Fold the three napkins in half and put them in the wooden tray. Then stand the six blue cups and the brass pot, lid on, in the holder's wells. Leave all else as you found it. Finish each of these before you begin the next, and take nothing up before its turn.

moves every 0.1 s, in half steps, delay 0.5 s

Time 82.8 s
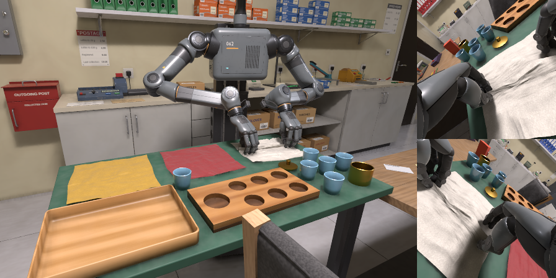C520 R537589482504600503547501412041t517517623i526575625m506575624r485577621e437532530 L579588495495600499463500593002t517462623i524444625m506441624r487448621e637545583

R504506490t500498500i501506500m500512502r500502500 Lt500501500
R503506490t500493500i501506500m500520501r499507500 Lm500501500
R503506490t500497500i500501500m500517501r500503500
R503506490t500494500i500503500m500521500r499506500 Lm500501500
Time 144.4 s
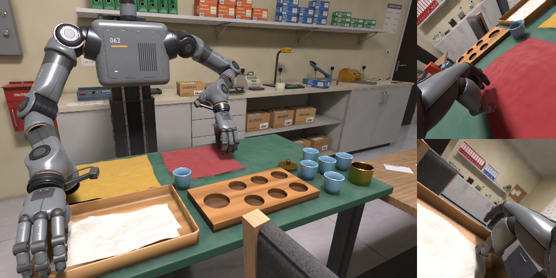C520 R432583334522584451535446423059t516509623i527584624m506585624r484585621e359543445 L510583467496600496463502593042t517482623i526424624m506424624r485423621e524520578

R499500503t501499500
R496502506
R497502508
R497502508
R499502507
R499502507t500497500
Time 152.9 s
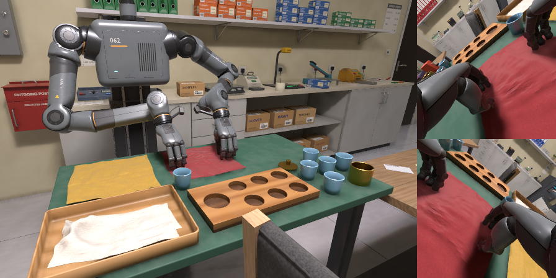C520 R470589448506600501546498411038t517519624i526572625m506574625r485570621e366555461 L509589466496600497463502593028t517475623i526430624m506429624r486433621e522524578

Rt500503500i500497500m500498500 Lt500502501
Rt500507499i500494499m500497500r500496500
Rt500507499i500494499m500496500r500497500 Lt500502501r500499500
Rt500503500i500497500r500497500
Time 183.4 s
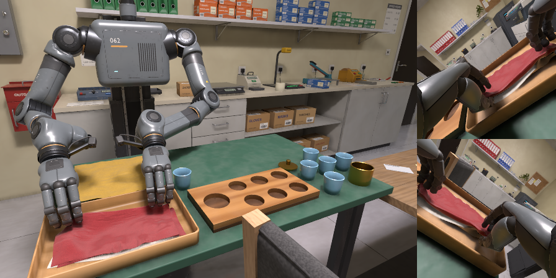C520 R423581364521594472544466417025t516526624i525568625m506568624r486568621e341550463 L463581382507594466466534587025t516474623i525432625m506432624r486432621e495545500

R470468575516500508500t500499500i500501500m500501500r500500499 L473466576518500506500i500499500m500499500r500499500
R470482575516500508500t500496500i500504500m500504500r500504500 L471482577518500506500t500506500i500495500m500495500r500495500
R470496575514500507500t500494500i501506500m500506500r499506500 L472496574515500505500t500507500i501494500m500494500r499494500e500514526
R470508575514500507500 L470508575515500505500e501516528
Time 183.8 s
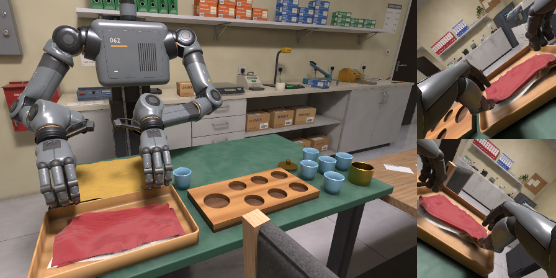C520 R421570370520595475544468416035t517521624i526573625m506572624r485573621e335547463 L461570388507595469465531588036t517480623i526427625m506427624r485426621e498545501

R471514577514500507500 L471516577515500505500r500498500e496518532
R472520574514500507500 L470520575513500505500e491520536
R473524572511500506500t500499500r500501500 L471524572513500505500e491518536
R475530564511500506500 L473530565512500504500e493516535
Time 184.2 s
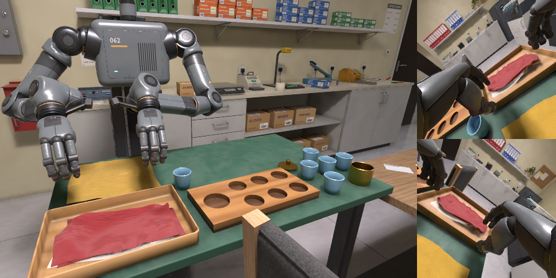C520 R414564386514598485545480413046t517516624i526578625m506578625r485578621e327544469 L455564404502598480464520591048t517485623i526421625m506421625r485421621e498548507

R478538557509500505500 L475536556510500503500e495514535
R480548547508500503500 L480546547508500503500
R484554539 L484554539
R490548528503500501500 L488548529503500501500
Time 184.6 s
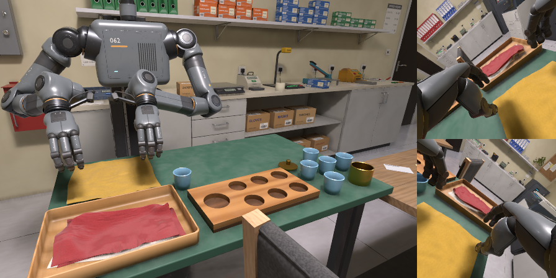C520 R408567403509599494546490412055t517511624i527583625m506583624r484582621e320542480 L448567421499599489464509593056t517490623i527417625m506417624r484417621e497552515

R492538518503500501500 L493538520503500501500
R495522509 L496522510
hold
hold
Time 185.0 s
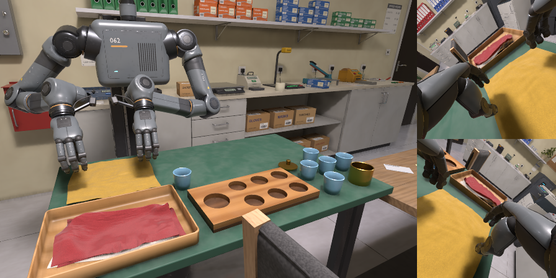C520 R403576415506600500546497411056t517511624i527583625m506583624r484583621e316541491 L443576433496600496463503593056t517490623i527417625m506417624r484417621e496555523

hold
R500504500t500505500i500495500m500495500r500495500 L499504498t500493500i500505500m500505500r500505500
R500508500 L499510498
R498514501t500505500i500495500m500495500r500495500 L497516499i500505500m500505500r500505500
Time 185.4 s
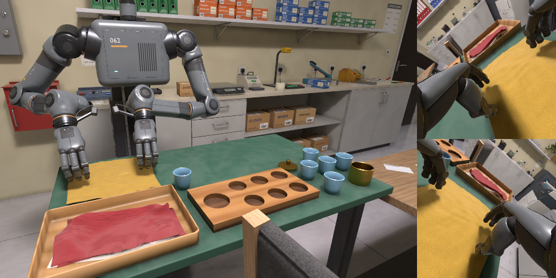C520 R401583418506600501546499411056t517511624i527583625m506583624r484583621e316540494 L442583437496600497464501593056t517490623i527417625m506417624r484417621e496556526

R498518501498498501500t500501500i500499500m500499500r500497500 L498520501t500499500i500501500m500501500r500503500
R498518501t500505500i500497500m500499500r500498500 L498518501t500495500i500503500m500501500
R497512499t500501500i500498500m500498500 L498512501t500501500i500501500
R500506500t500502500m500499500 L498506501t500497500i500503500m500502500
Rt500505499i500496499m500497499 Lt500501500i500501500
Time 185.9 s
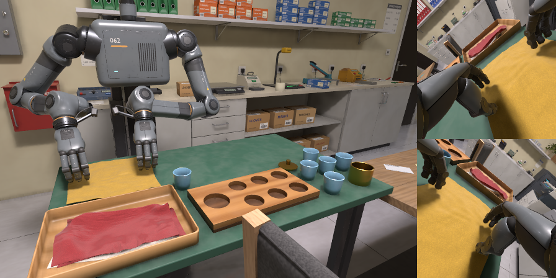C520 R401584418506600501546499411048t517514624i526579625m506579625r485579621e316541495 L441584436496600497464501593046t517484623i526422625m506421625r485421621e495556526

R500500500t499500500i500500499m500499500 Lt500497500i500502500m500501500
Rt500499500i500501500 Lt500501500i500499500
Rm500501501
L500502500
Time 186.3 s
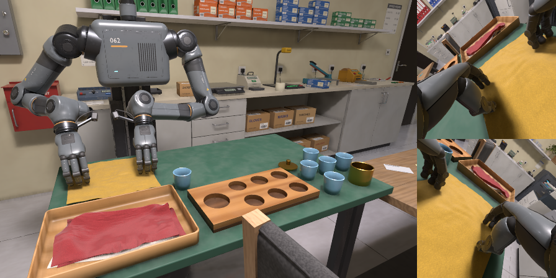C520 R401588418505600501547498412043t517517624i526576625m506577625r485577621e316541495 L441588437496600497464501593042t517482623i526424625m506422625r485423621e495556527

R500502500 L500504500
R500504500 L500504500
R500504500
R500504500 L500504500
R500504500
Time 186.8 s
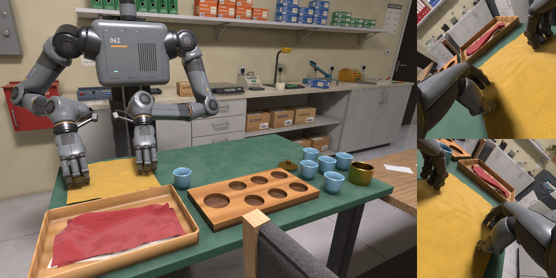C520 R401588418505600501547498412042t517518623i526576625m506576625r485577621e316541495 L441588437496600497464501593041t517482623i526424625m506424624r485423621e495556527

R502504499 Lt500500501
hold
hold
hold
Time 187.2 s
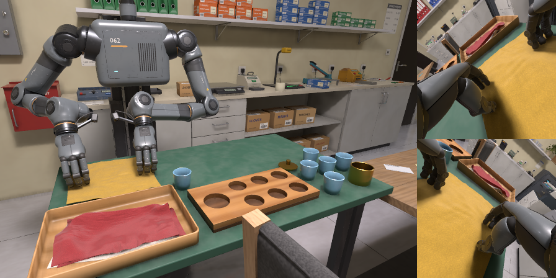C520 R401588418505600501547498412043t517517623i526576625m506576625r485577621e316541496 L441588437496600497464501593042t517483623i526424625m506424624r485423621e495556527

Rt500501500m500500499
R502504499 L501504497
R503504497 L502504495t500501500
R502504495 L504502494
R503504492m500500501 L503502492
R503504492 L503502492497500499500t500498500
R503502492t501505500 L505502491
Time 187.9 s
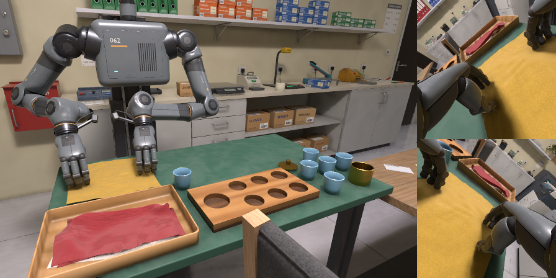C520 R401589418505600501547498412043t517517623i526576625m506576624r485577621e317541495 L441588437496600497464501593042t517482624i526424625m506424624r485423621e495556527

R503502492t501504500i500499500r500498500 L505504491
R503504490t501507500i500497500m500499500r501493500 L505504491t500495499
R503504492t501510499i500494499m500497499 L503502492t500493499
R503502492t500510499i500496499 L505502491t500493499
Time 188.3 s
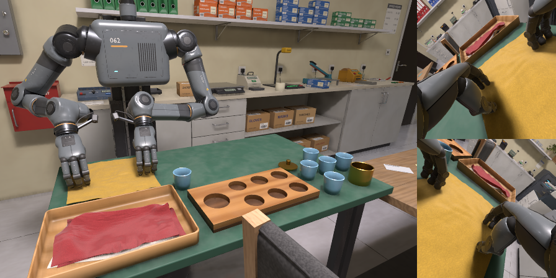C520 R401589417505600501547498412046t516514624i526576625m506576624r485577621e317542494 L441588435496600497464501593045t517486624i526424625m506424624r485423621e495556526

R503504492t500501500i500502500m500502500r500505500 L504502490t500494499
R503502492 L503502492
R501504493t500496500 L501502493t500496500
R501504493 L503502492
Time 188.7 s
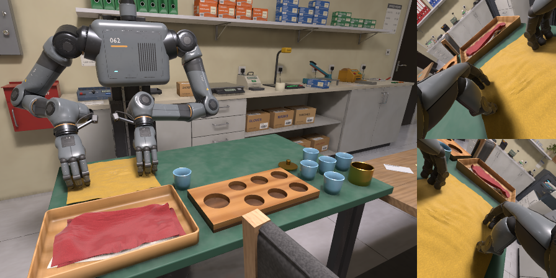C520 R402589416505600501547498412043t517515624i526575625m506575625r485573621e318542493 L442588434496600497463501593045t517486624i526424625m506424624r485423621e495556526

R501504493i500501500 L503504492t500498500
R501504493t499500500 L504504494t500498500
L502504495
R501504497
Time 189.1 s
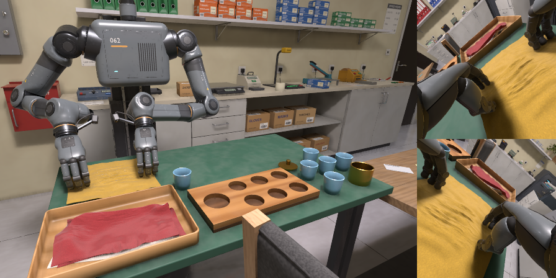C520 R402589415505600501547498412041t517518624i526575624m506576624r485575621e318543492 L443588433496600496463502593040t517481623i526424625m506424624r485423621e495556525

Rt498503500
Rt498504500
Rt498505500 Li500502500m500502500r500502500
Lt501495500m500501500r501506500
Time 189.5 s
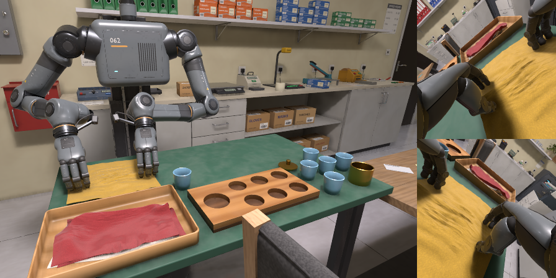C520 R403589414505600501547498412045t518514624i526576624m506576624r485576621e319543491 L443588432496600496464502593042t517483624i526424625m506424624r485423621e495556524

R498502496t499506500 Lt501491499i500504500m500502500
Lt501487498i500505499m500502499r500505500
Lt500498500i500499500m500501500r500497500
R499502498500500500500t499505499 L499500498500500500500t500502500i500498500
L500500500t500505501m500499501
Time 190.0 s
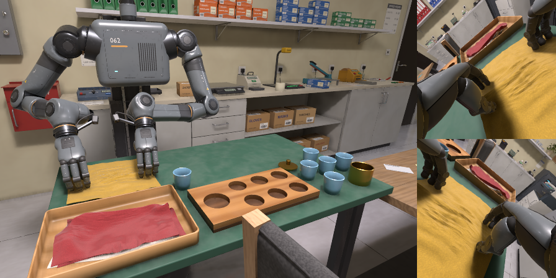C520 R403589414505600501546499411045t517515624i526576624m506576624r485576621e319543491 L443588432496600496464502593041t516483624i526425625m506425624r485425621e495556524

Lt500505500
Rt500503500 Lt500503500
hold
R500498500t501501500 L500498500
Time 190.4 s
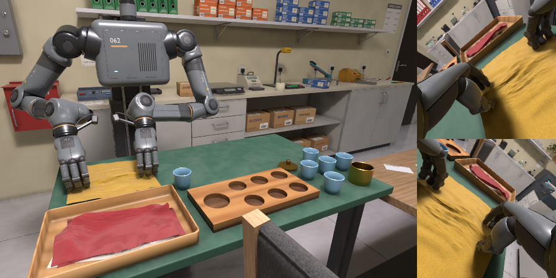C520 R403589414505600501546499411042t516517624i526576624m506576624r485576621e319543490 L443588431496600497464502593035t517478623i526427624m506426624r485427621e495556524

R502490499t501500500 L500490500503500501500
R501480502503500501500t501498500 L500482500t500499500
R500478504t500497500 L499480503503500501500
R497484508t500503500i500497500m500497500r500496500 L499484507t500497500i500502500m500504499r500503500
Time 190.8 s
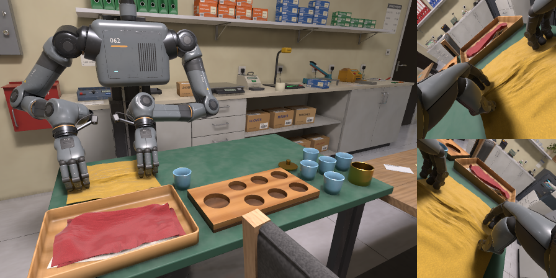C520 R403589414505600501546499411039t516520623i526576624m506576624r485576621e319543491 L443588431496600496464502593039t517482623i526426624m506426625r485425621e495556524

R495490513i500496500m500495500r500495500 L496490510t500499500i500499500m500501499r500505500
R493496516i500496500r500495500 L495496513t500496500i500502500m500502500
R496500510t501500500i500500501m500499500 Lt500498500m500502500r500502500
Rt500504500i500498500m500499500 Lt500499500i500501500m500500501
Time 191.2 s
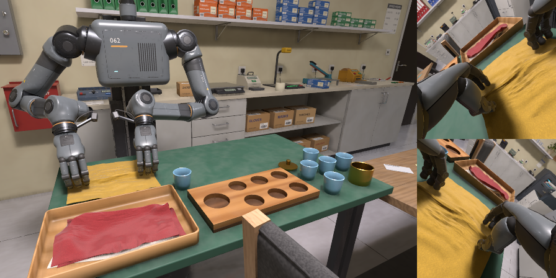C520 R403585414505600502546500411040t517519623i526576624m506576624r485576621e318542489 L443585432495600498463500593039t517481623i526426624m506426625r485425621e495556524

Rt500501500m500498500 L500502500t500495500i500503500m500502500
Rt500502500m500499500 Lt500500501i500499500m500500501
Rt500506499i500495500m500497500 Lt500496500i500502500m500502500
Rt500499500i500499500m500499500 Lt500501500m500501500
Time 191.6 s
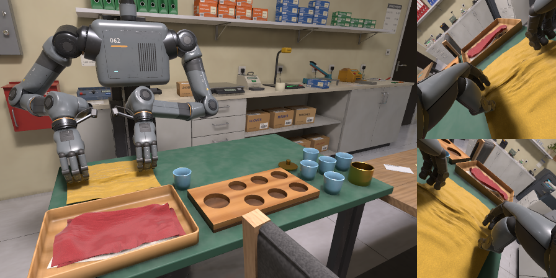C520 R402584417505600502546500411033t517523623i526572625m506572624r485571621e317541492 L442584434495600498463500593034t517478623i526427624m506428624r485430621e494556524

hold
R500504500m500501500 L500504500t500501500
R498508501 L500508500
R498514501503502501500 L501514502
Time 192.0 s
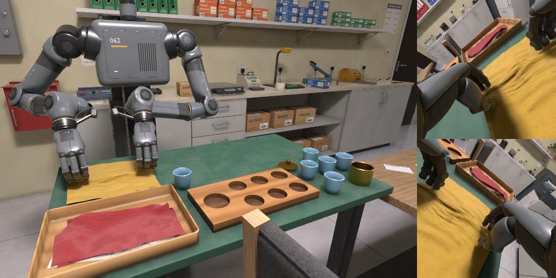C520 R402584416505600502546500411028t517526623i526570625m506570624r485571621e317541492 L442584434495600499463500593031t517476624i526428624m506429625r485430621e494556524

R500516500 L501516502
R500514500 L502514499
R500510500 L502508499
L500504500
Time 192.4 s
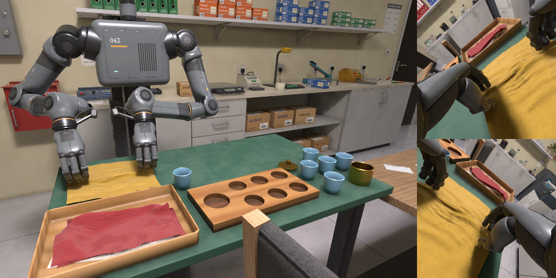C520 R401585417505600502546500411030t517524623i526570625m506570624r485571621e317541492 L442585434495600499464500593030t517477624i526430624m506430625r485430621e494556525

R500500500
R500500500
hold
hold
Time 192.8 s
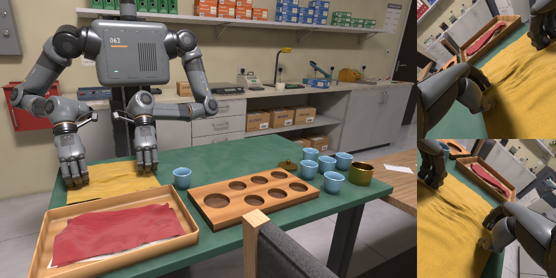C520 R401588417504600504546501411030t517524623i526570625m506570624r485571621e318542492 L442588434495600499464500593030t517477624i526430624m506430625r485430621e495556526

R500502500 L500502500i500500501
hold
R500502500
L500502500
R500504500 L500504500
hold
Li500501499
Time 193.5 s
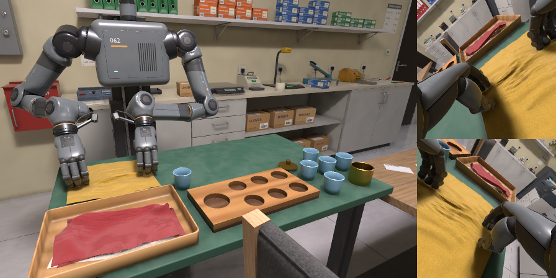C520 R401588417504600503546501411030t517524623i526570625m506570624r485571621e318542492 L442588434495600498464500593030t517477624i526430625m506430625r485430621e494556526

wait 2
Rm500501501 Lm500499500
hold
R499504503500500500500
R499504503497500499500m500501501
hold
R500504500497500499500
R500504500 L500502500
Rm500501501 Lm500500501
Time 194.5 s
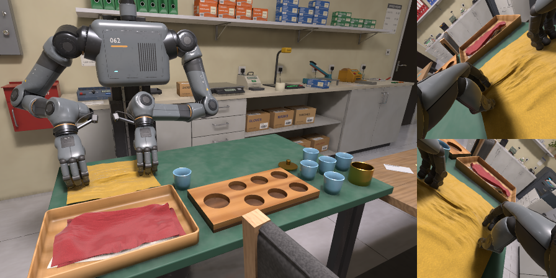C520 R401589416504600503546501411030t517524623i526570625m506570624r485571621e318542493 L442588434495600498464500593029t517476624i526430624m506430624r485430621e494556526

hold
hold
Rm500499500r500498500 Li500499500r500502500
R500504500t500504500i500498500m500498500r501493500 L500502500t500496499i500501500m500501500r501506500
